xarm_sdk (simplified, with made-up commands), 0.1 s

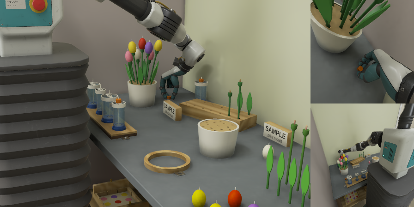R 309 -623 15, 0 0 -100, 86 51 0, 17, tips 15 30 124, 23 62 125, 6 61 125, -10 40 66, -21 39 60. Base. Camera -1345 151 523, 88 -38 -29, -39 -92 1
arm.set_servo_cartesian([309.2, -622.9, 14.7, 179.9, -0.3, 120.7])
arm.set_gripper_position(150)
arm.move_thumb(15.3, 29.7, 123.9)
arm.move_index(23.5, 62.4, 125.2)
arm.move_middle(6.4, 60.9, 125.2)
arm.move_ring(-9.9, 40.1, 66.3)
arm.move_little(-21.4, 39.1, 59.8)
base.move(0.0, 0.0, 0.0)

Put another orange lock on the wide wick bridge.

arm.set_servo_cartesian([309.5, -623.0, 14.4, 179.9, -0.3, 120.7])
arm.set_gripper_position(88)
arm.move_thumb(15.1, 32.8, 124.1)
arm.move_index(23.5, 59.2, 125.4)
arm.move_middle(6.4, 55.9, 125.2)
arm.move_ring(-9.9, 40.2, 66.8)
arm.move_little(-21.2, 38.8, 60.3)
base.move(0.0, 0.1, 0.0)
